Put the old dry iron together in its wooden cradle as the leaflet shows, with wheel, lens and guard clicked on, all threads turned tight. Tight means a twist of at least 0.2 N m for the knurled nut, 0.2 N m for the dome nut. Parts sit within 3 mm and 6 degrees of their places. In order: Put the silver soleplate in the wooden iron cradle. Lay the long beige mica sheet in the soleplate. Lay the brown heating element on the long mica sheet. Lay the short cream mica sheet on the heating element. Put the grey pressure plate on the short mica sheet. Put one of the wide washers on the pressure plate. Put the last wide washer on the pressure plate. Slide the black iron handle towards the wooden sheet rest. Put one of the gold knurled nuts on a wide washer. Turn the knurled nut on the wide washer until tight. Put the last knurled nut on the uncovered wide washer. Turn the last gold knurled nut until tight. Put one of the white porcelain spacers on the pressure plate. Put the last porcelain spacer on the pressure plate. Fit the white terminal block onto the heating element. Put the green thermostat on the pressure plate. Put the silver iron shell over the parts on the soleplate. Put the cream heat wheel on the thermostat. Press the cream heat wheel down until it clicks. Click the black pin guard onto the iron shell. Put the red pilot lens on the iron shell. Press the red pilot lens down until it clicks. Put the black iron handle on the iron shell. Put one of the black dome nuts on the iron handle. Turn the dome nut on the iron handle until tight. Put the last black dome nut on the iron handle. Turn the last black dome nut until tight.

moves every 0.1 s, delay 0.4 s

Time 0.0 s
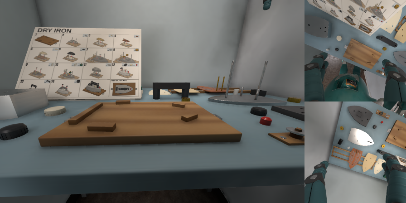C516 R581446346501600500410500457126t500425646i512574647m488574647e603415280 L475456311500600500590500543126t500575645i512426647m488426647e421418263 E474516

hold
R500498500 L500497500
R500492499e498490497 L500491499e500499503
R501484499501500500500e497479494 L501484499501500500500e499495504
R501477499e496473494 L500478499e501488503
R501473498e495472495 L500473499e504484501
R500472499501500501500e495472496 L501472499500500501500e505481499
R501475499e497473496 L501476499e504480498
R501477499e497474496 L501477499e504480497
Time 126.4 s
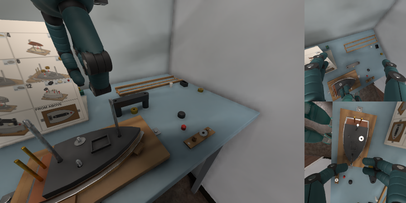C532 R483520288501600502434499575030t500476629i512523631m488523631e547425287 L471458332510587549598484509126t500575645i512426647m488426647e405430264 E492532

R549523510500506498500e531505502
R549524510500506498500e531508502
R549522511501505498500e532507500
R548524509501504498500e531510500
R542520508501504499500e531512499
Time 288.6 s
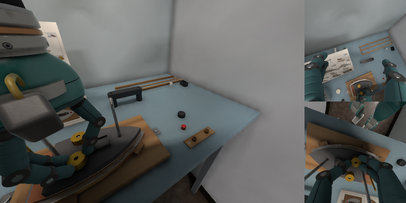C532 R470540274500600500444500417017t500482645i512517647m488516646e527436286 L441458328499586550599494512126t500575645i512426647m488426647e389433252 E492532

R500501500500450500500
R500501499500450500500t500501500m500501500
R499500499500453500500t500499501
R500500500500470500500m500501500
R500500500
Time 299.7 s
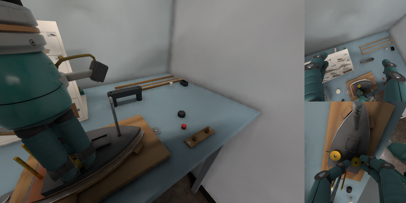C532 R469540274500600500577500436018t500482646i512518647m488517647e531445291 L441458328499586550599494512126t500575645i512426647m488426647e389432252 E492532

R501500501500549500500t500511496i500491497m500492497
R501500501500550500500t500510496e495489494
R501500500500551500500m500492497
R500500500500551499500
R500500500500550499500
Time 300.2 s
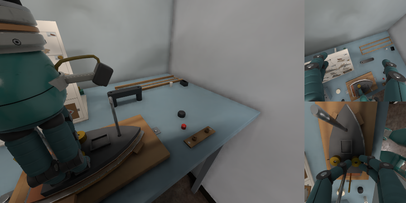C532 R470540274500600500539500408015t500484645i512516646m488516646e530442290 L441458328499586550599494512126t500575645i512426647m488426647e389432252 E492532

R500500500500547500500
R500500500500529501500
R500500501500510500500
R500500501500502500500
hold
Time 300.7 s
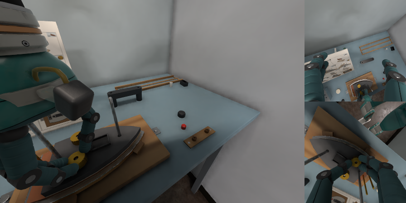C532 R470540274501600500448500414014t500484645i512516646m488515646e527436286 L441458328499586550599494512126t500575645i512426647m488426647e389432252 E492532

hold
R499500500500496500500t500507497i500494498m500494498
R499500500500489500500t500502499i500498499m500498499
R499500501500473500500t500499500i500501500m500501500
R499500501500458500500t500498500i500502500m500503500
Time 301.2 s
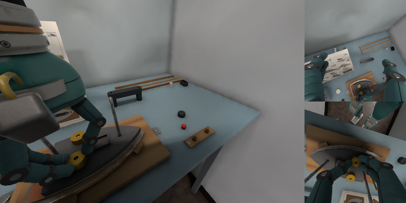C532 R470540274500600500434500425014t500484645i512516646m488515646e527436286 L441458328499586550599494512126t500575645i512426647m488426647e389432252 E492532

R500500500500451500500t500497500i500503500m500504500
R500500499500449500500t500497500
R500500499500449500500m500503500
R499500500500449500500
R499500500500449500500t500499500e503507503
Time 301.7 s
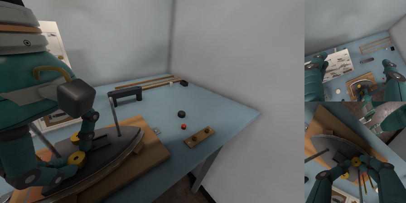C532 R470540274500600500485500401019t500482645i512519647m488517646e529440289 L441458328499586550599494512126t500575645i512426647m488426647e389432252 E492532

R499500499500453500500t500499500
R500500499500471500500t500499500
R500501499500490500500
Rt500499500i500501500
R500500500
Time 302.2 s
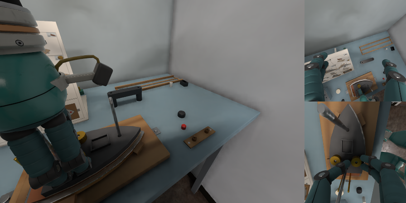C532 R469540274501600500571500430023t500479645i512520646m488520646e531445291 L441458328499586550599494512126t500575645i512426647m488426647e389432252 E492532

Rt500503500i500496500m500497500
Rt500504500i500495500m500496500
R500500500500501501500
R500500500500504501500t500504500i500499500m500496500
R500500501500510500500t500504501m500496501
R500500501500526500500t500499500
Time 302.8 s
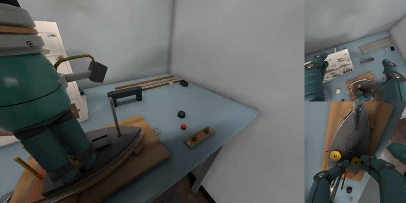C532 R469540274501600500577500436020t500481645i512518647m488518646e531445291 L441458328499586550599494512126t500575645i512426647m488426647e389433252 E492532

R501500501500542500500t500503499i500496499m500498499
R501501500499549500500t500506497i500493498m500495497e496490495
R500501501499550500500t500509497i500492498m500494497
R500500501500551499500t500507497i500494498m500495498
R501500500500551499500t500507498i500493498m500494498
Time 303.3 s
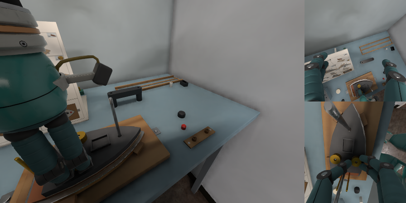C532 R470540274500600500548501412017t500482646i512518647m488516647e531443291 L441458328499586550599494512126t500575645i512426647m488426647e389433252 E492532

R501500500500551500500t500508497m500493497
R500500500500547500500i500492497
R500500500500529500500m500493498
R500500501500511500500
hold
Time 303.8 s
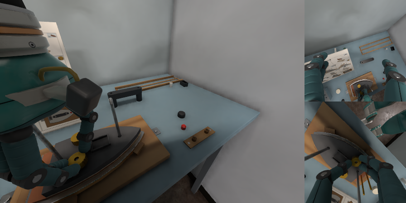C532 R470541274500600500456500410015t500484645i512517647m488516646e528438287 L441458328499586550599494512126t500575645i512426647m488426647e389433252 E492532

Rt500509497
R500500500500499500500t500507497i500494498m500495498
R500500500500496500500t500502499i500498499m500498499
R500500501500490500500t500499500i500501500m500501500
R499500501500474500500t500498500i500502500m500502500
R499501500500458500500t500496500i500503500m500504500
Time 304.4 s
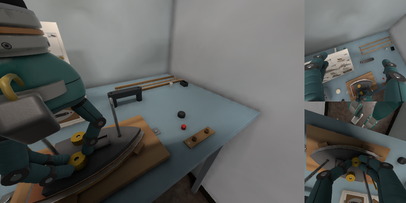C532 R470541274500600500434500425014t500484645i512516646m488515646e527436286 L441458328499586550599494512126t500575645i512426647m488426647e389433252 E492532

R500501500500451500500
R500500500500449500500
R499500500500449501500
R499500499500450501500t500499500m500501500
R500500499500450500500e502506503
